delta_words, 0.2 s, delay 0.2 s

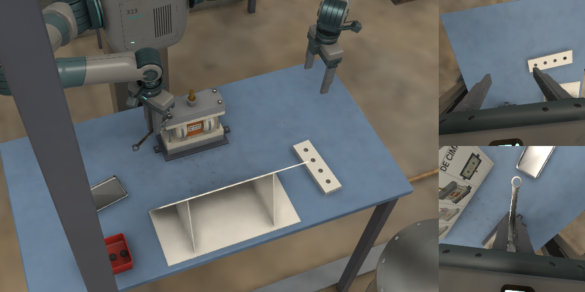R -144 1341 1046, 0 100 -1, -80 1 60, 13. L 344 1302 1224, 0 100 0, 36 0 -93, 98. Base. Camera 2420, 3 81 59, 100 -3 0

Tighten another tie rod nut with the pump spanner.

R left 18 up 1 away 20 cw 22 tipleft 1 close 13 L away 1 B500500500
